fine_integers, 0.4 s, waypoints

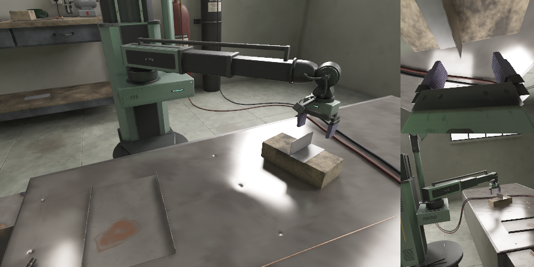R 669 460 575, 0 0 -100, -97 -25 0, 94. Camera 1192 -172 960, -82 32 -48, 38 92 -3
66919,45979,57542,24769,-19252,-9,9400

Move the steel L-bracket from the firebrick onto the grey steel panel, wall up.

66921,46045,55070,24769,-19250,-11,9400
